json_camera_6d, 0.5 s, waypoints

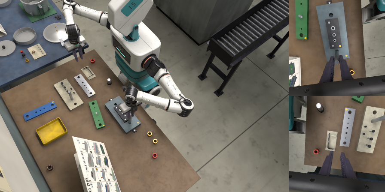R -448 -260 1606, -7 52 85, -80 49 -36, 25. L -88 122 1455, -7 52 85, 80 -48 36, 17. Base. Camera 1453, 7 -51 -86
{"right": {"position": [-0.448, -0.260, 1.606], "rotation": [0.601, 0.706, -0.376, -0.796, 0.486, -0.359], "gripper": 0.025}, "left": {"position": [-0.088, 0.122, 1.455], "rotation": [-0.596, -0.708, 0.380, 0.800, -0.480, 0.361], "gripper": 0.017}, "base": [0.000, 0.000, 0.000]}

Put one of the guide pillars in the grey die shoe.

{"right": {"position": [-0.448, -0.260, 1.606], "rotation": [0.601, 0.705, -0.376, -0.796, 0.487, -0.359], "gripper": 0.025}, "left": {"position": [-0.090, 0.130, 1.470], "rotation": [-0.596, -0.708, 0.379, 0.799, -0.480, 0.361], "gripper": 0.008}, "base": [0.000, 0.000, 0.000]}
